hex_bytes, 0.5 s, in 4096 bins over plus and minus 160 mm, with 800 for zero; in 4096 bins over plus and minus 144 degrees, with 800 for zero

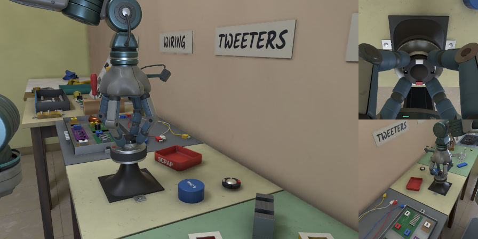R -116 195 599, 1 100 0, -31 0 -95, 38, tips 0 -28 157, 30 0 157, 0 29 157, -27 0 156. Base. Camera 318, 0 25 97, 100 -1 0

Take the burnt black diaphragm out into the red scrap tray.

83F77A6B78008017E7DA88008008008008008008008008007F680080E800800800
